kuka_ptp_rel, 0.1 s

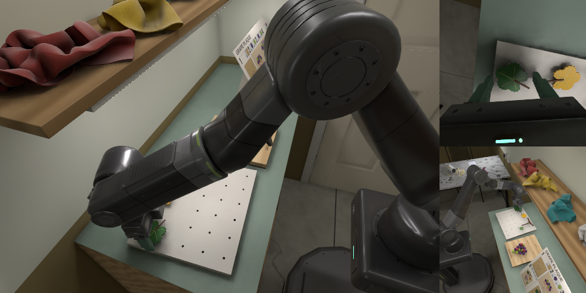R joints -25 55 63 0 61 4, 646 206 40, 0 0 -100, 36 -93 0, 75. Torso joints 472. Base. Camera 356 394 583, 31 -66 -69, -93 -37 -6

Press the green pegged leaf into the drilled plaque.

PTP_REL {A1 0.03, A2 0.05, A3 -0.10, A4 -0.01, A5 0.07, A6 -0.02}
GRIP(35.0)
